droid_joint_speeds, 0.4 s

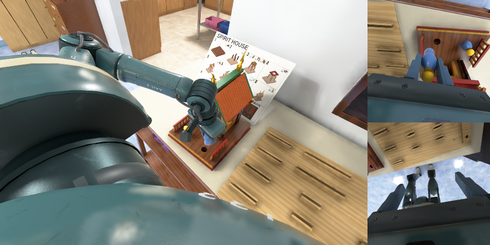R joints 126 44 -98 110 -60 97 -114, 382 -166 455, 0 0 -100, 0 -100 0, 110. L joints 61 70 -83 129 -123 72 -122, 373 267 161, 24 -2 -97, 8 100 0, 31. Torso joints 464. Base. Head 49 49. Camera 81 59 629, 44 50 -75, 75 -66 0

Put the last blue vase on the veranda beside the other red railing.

[0.00, 0.00, 0.00, 0.00, 0.00, 0.00, 0.00, 0.00, -0.22, -0.10, -0.11, -0.44, -0.18, -0.38, -0.17, 1.00, 0.000, 0.000, 0.000, 0.000, 0.00, 0.00]
